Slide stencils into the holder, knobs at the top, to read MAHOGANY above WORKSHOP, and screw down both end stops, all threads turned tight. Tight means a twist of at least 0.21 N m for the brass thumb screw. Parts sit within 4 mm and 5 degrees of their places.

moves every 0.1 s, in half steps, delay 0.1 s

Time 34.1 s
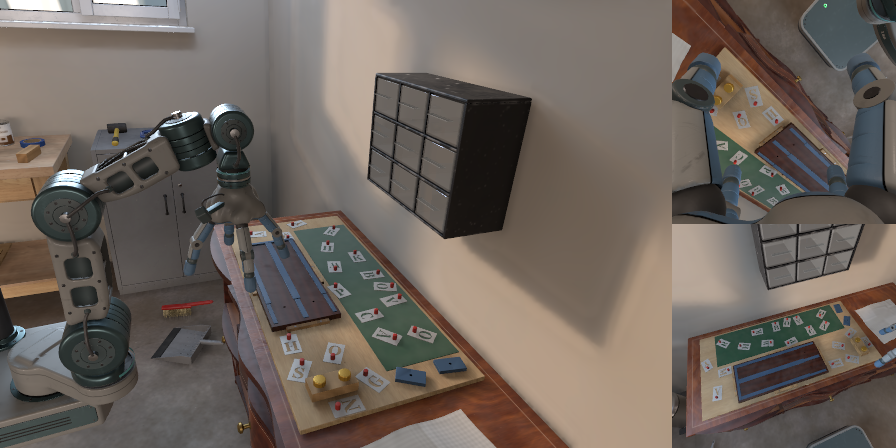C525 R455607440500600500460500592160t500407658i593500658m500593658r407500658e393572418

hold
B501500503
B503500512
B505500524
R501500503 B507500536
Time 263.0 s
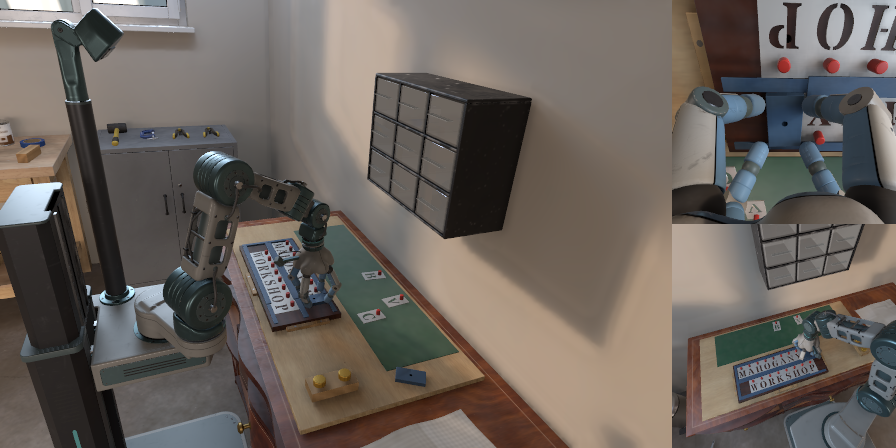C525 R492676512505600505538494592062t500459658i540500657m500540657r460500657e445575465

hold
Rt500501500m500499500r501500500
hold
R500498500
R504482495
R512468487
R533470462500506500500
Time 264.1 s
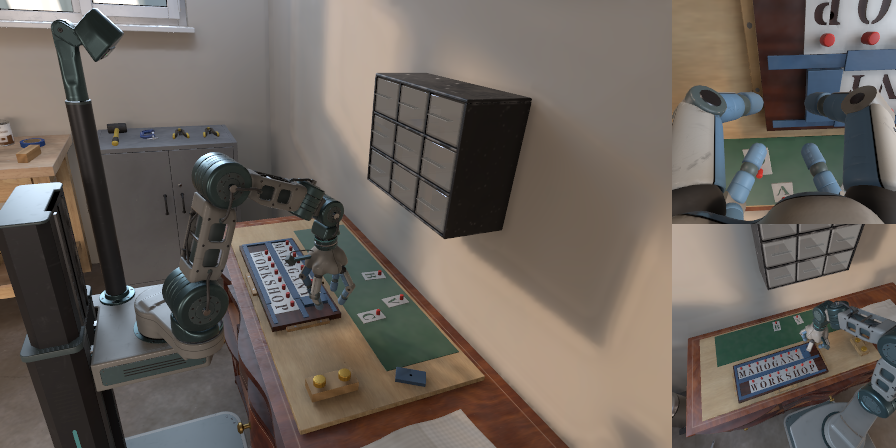C525 R502670500505600505545494589069t500456658i544500658m500544658r456500658e445575460

R584500407499526502500
R584502407498528504500
R584502407498530504500
R583502409497530503500
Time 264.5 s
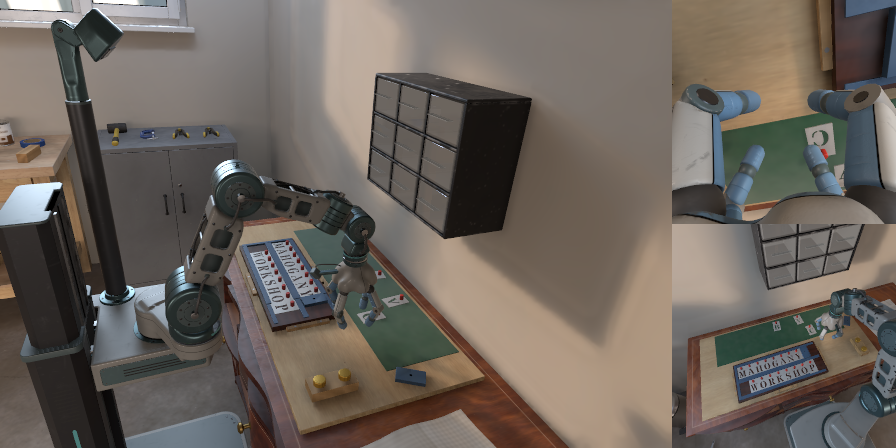C525 R520670480503600504560495580073t500454658i547500658m500546658r453500658e455578457

R583500409497528501500e559532479
R583500409497526501500e562540476
R581502408497524503500e566544477
R575508418496518500500e564546481
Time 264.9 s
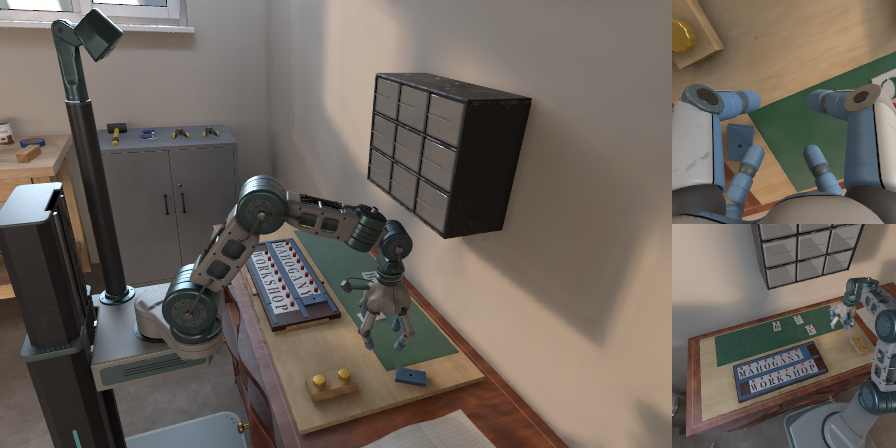C525 R537670460501600502576498565073t500454658i547500658m500546658r453500658e468585452

R563516431496514500500
R540526456498508499500
R520530482498504499500
R505520498
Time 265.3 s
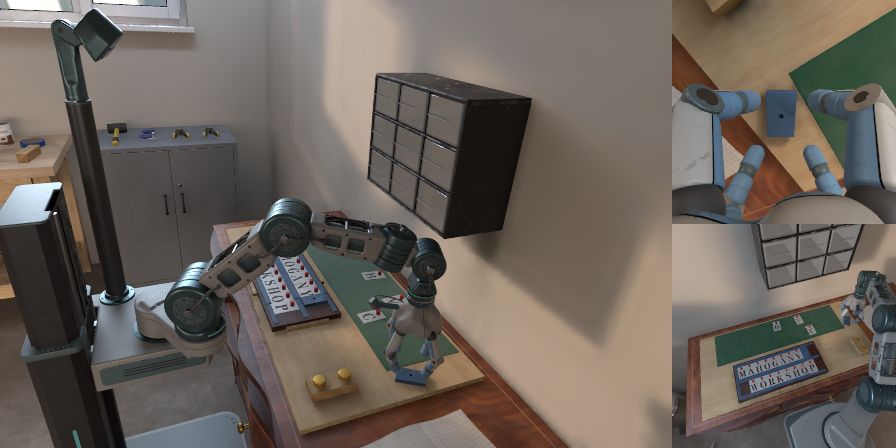C525 R550674445499600501582500557073t500454658i547500658m500546658r453500658e480594448

hold
hold
hold
hold
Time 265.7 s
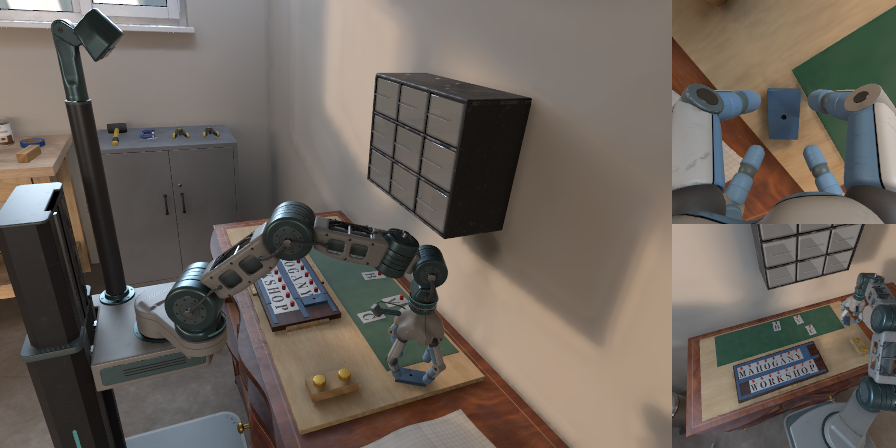C525 R551676445500600500583500556073t500454658i547500658m500546658r453500658e481595448

hold
R500518500500502500500
R498532499
R498534499
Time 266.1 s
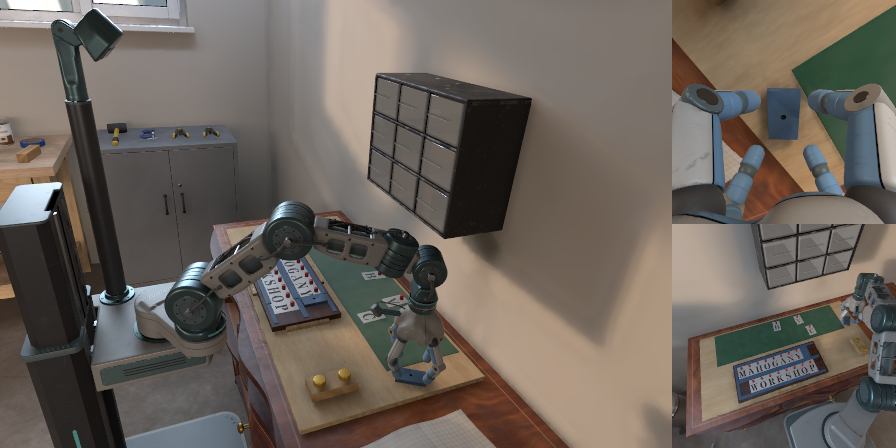C525 R551677445500600500583500556073t500454658i547500658m500546658r453500658e481595448

R500522500
hold
R500504500
hold
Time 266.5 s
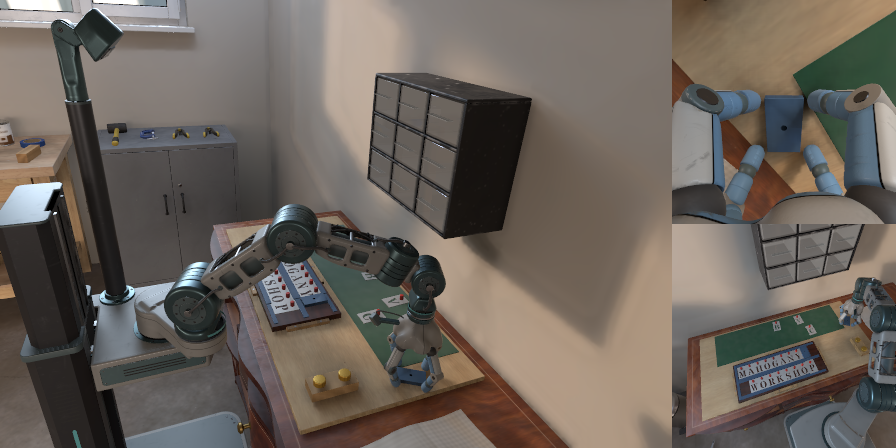C525 R551682445500600500583500556073t500454658i546500658m500546658r453500658e482596448

Rt500505500i495500500m500495500r505500500
hold
Rt500505500m500495500r505500500
Rt500505500i495500500m500495500r505500500
Rt500505500i495500500m500495500r505500500
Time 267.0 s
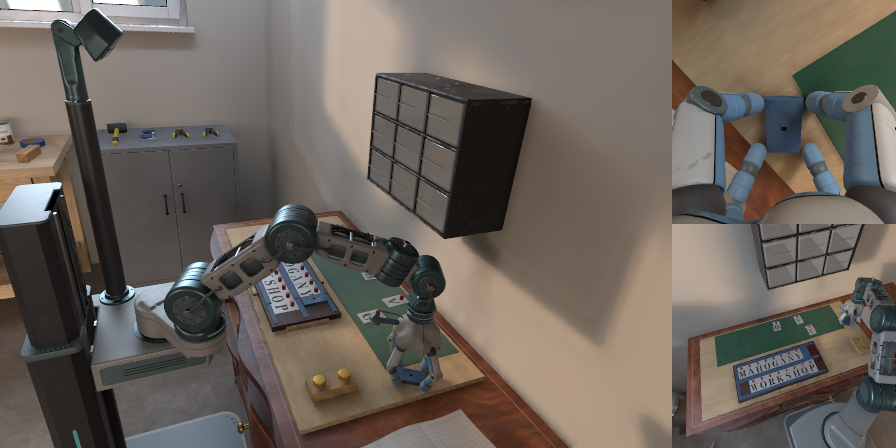C525 R551682445500600500583500556064t500459658i544500658m500542657r458500658e482596448

Rt500505500i495500500m500495500r505500500
Rt500501500i495500500m500500499r500500499
Rt500505498i492500498m500492498r508500498
R500502500t500514495i479500493m500479493r521500493
Rt500522491i467500486m500467486r533500486
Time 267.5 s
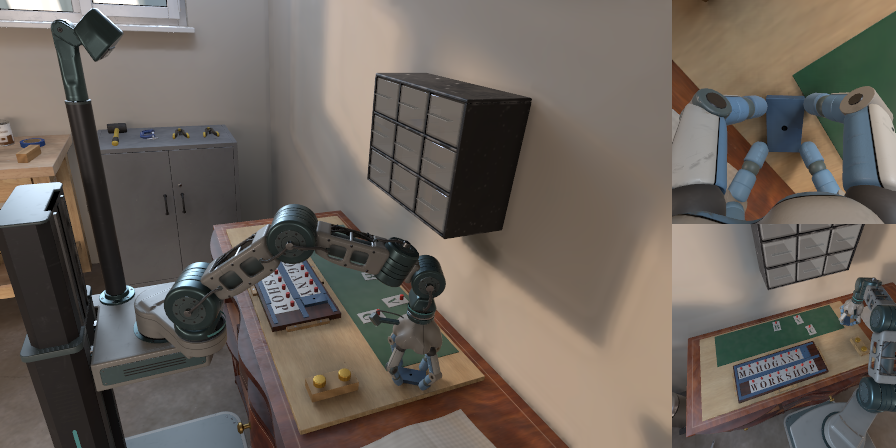C525 R551682445500600500583500556057t500463658i541500658m500539657r461500657e482596448

Rt500519492i470500487r530500487
Rt500515494i476500490m500475489r525500489
Rt500516494i475500490m500474489r526500489
Ri474500489m500473488r527500488
Rt500517493i473500488m500472487r528500487
R500498500t500518492i472500487m500470486r529500486
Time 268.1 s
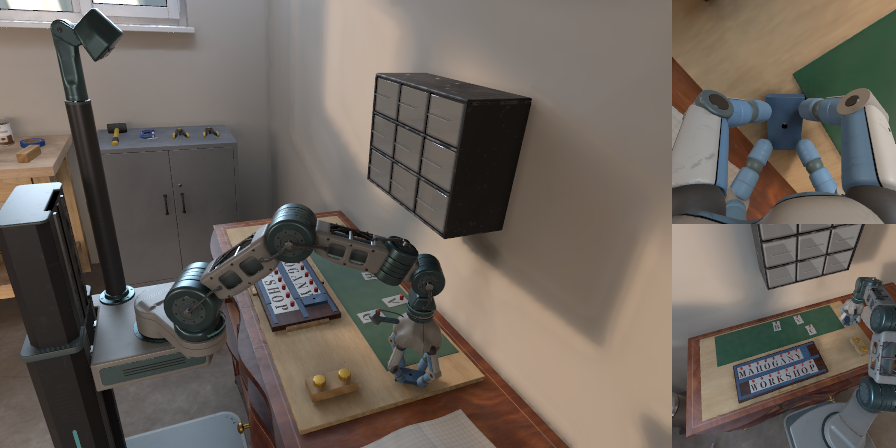C525 R551682445500600500583500556045t500469656i534500656m500533656r467500656e481596448

R500482500t500519492i471500486m500469485r530500485
R494456504
R479434513501498498500
R458438528500492500500
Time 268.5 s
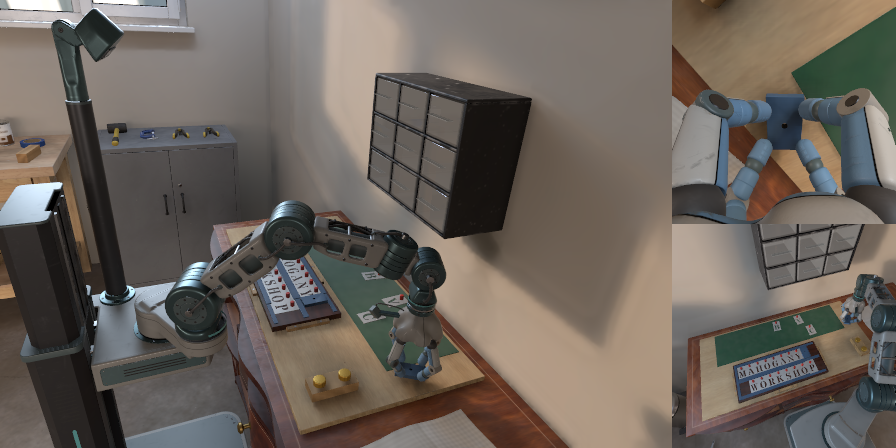C525 R550676445500600500583500556045t500469656i534500656m500533656r467500656e480595449

R432460544500488500500
R418482553500484500500
R413494555502482501500
R414500556501480503500
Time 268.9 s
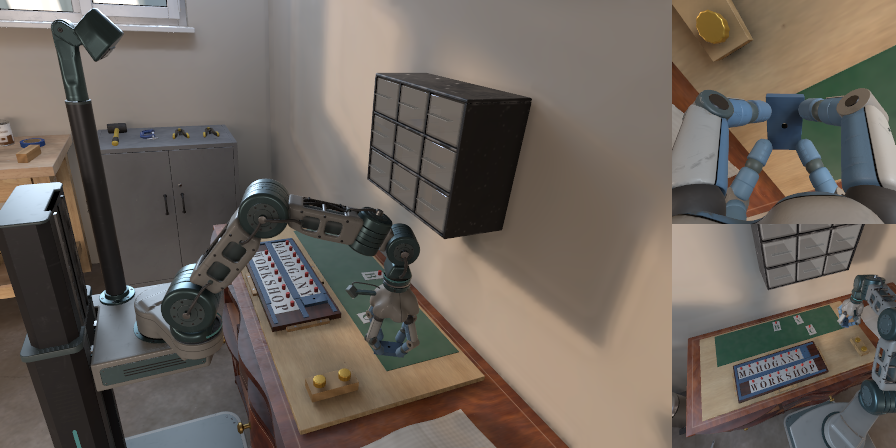C525 R535668455501600500577499563045t500469656i534500656m500533656r468500656e468584451

R414500556499480502500
R414498556499478502500
R415498554501478503500
R417500554501478503500
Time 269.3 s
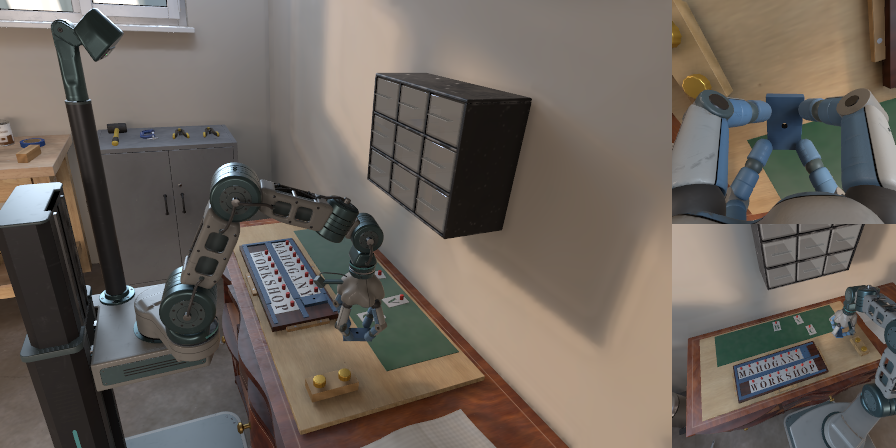C525 R517668467501600500567500574045t500469656i534500656m500533656r468500656e453577453

R416500556502478501500
R416500556502478501500
R414500556501480503500
R414500556499480502500
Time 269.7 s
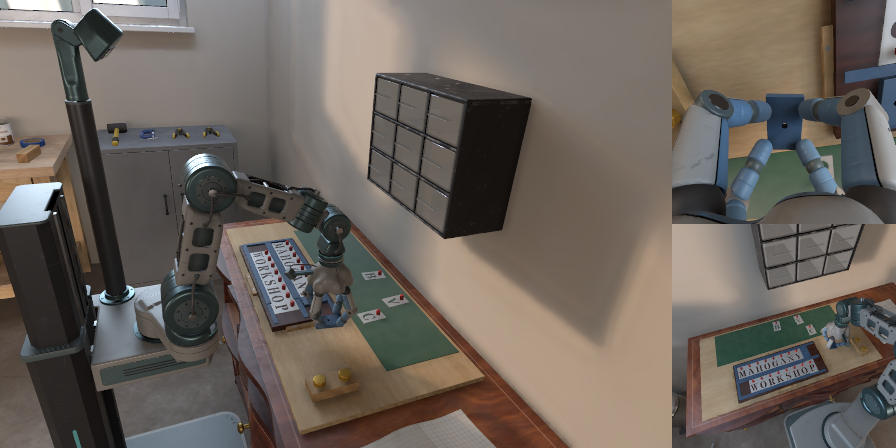C525 R500669478501600500554499584045t500469656i534500656m500533656r468500656e440573453

R414498557499482502500
R417502554501484503500
R426512549501488503500
R446520536502492501500
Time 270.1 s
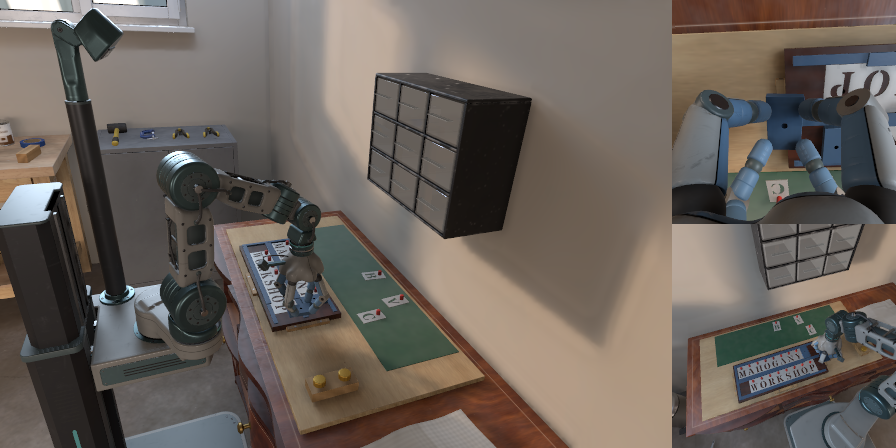C525 R482669490501600500543500590045t500469656i534500656m500533656r468500656e431571451

R472526521
R491524507499498502500
hold
R500502500
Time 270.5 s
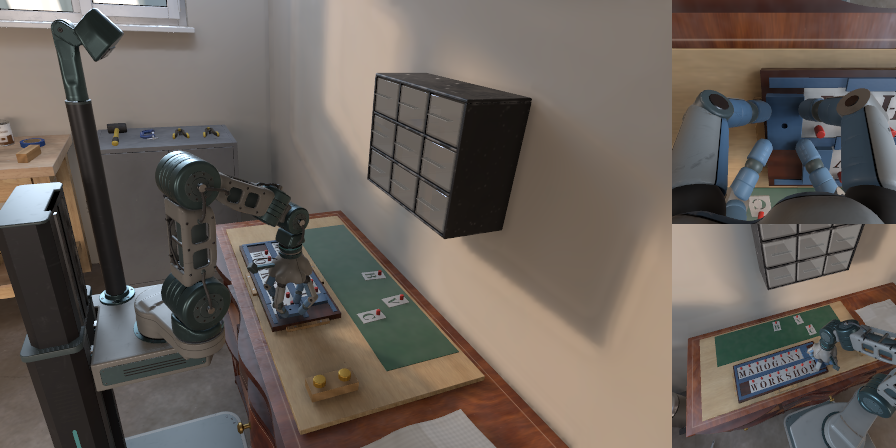C525 R476674494500600500541500591045t500469656i534500656m500533656r468500656e431571452

R500500500502500501500
R500500500
hold
R498504499502500496500
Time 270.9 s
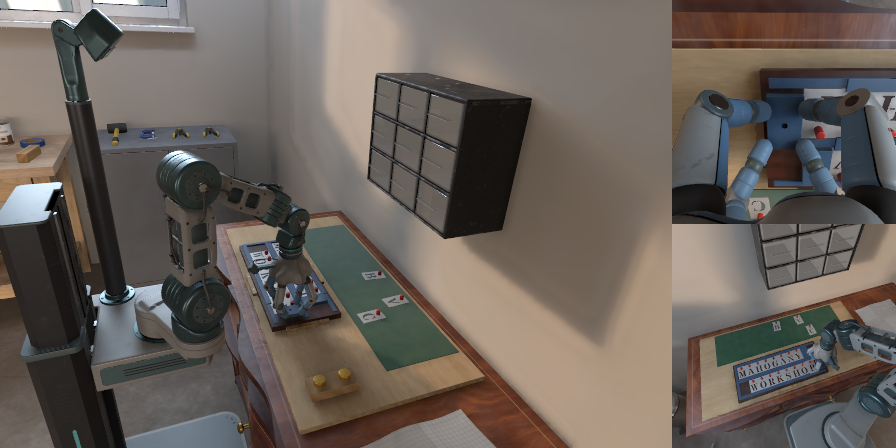C525 R476674494500600500541500591045t500469656i534500656m500533656r468500656e431571452

R498510499504498491500
R499512497504498491500
R499512497502498494500
R498508499
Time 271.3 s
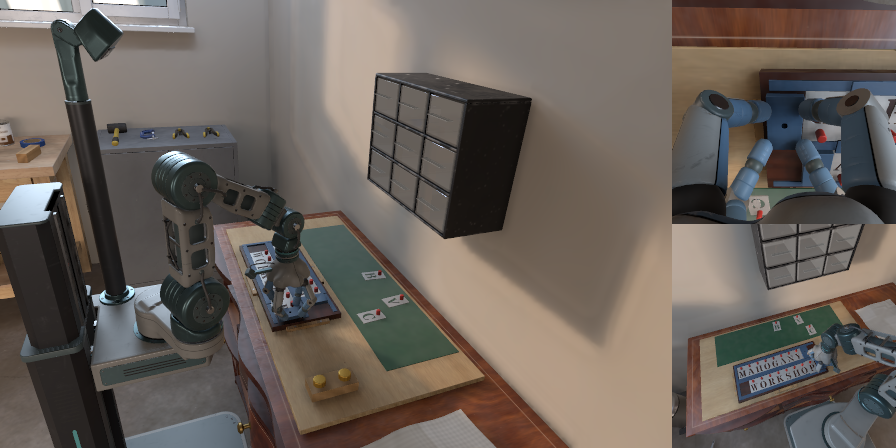C525 R476676493505600502540496592045t500469656i534500656m500533656r468500656e430571450

R496504498
R496500498499500502500
R500502500497500507500
R500504504496500509500
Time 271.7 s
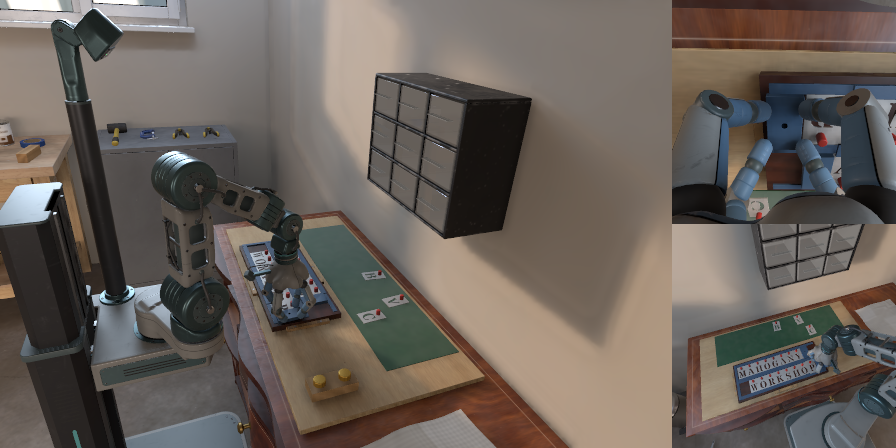C525 R476677493504600502539496592045t500469656i534500656m500533656r468500656e430571450

R498502510
R493500521
R488500534
R485500541
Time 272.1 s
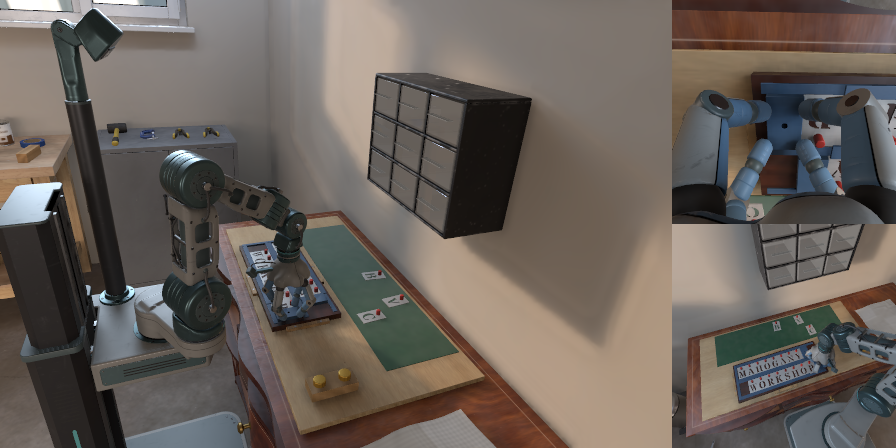C525 R475677496501600500539499592045t500469656i534500656m500533656r468500656e433571453

R485500541
R487500531
R492500520
R495500511
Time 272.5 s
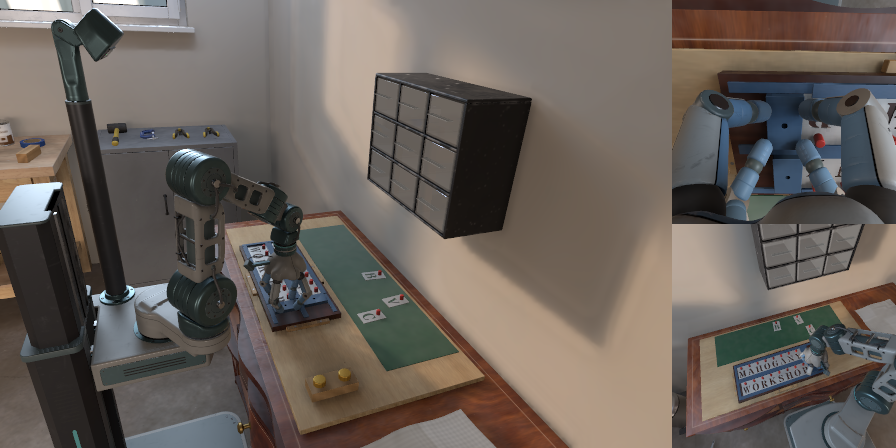C525 R472677504501600500539499592045t500469656i534500656m500533656r468500656e435572456

R497500507
Rt500517493i473500488m500472487r527500487
Rt500507497i485500495m500485494r514500494
R500498500t500495501i501500500m500501500r498500500
Rt500491502i506500502m500508502r492500502
